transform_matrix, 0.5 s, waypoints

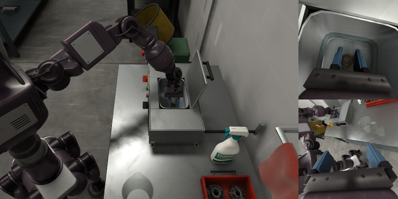R 494 -85 484, 0 81 -59, 86 -30 -41, 94. L 413 668 68, 49 -48 -72, -70 -71 0, 30. Camera 790 53 962, -43 48 -77, 72 69 3
right matrix: 0.504 0.863 -0.004 0.494 0.512 -0.295 0.807 -0.085 0.696 -0.409 -0.591 0.484; gripper: 0.094
left matrix: 0.512 -0.704 0.492 0.413 -0.511 -0.711 -0.484 0.668 0.690 -0.004 -0.724 0.068; gripper: 0.030

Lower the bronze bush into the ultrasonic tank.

right matrix: 0.505 0.863 -0.005 0.494 0.512 -0.295 0.807 -0.085 0.695 -0.410 -0.590 0.484
left matrix: 0.514 -0.703 0.492 0.413 -0.511 -0.711 -0.483 0.668 0.689 -0.003 -0.725 0.064; gripper: 0.000
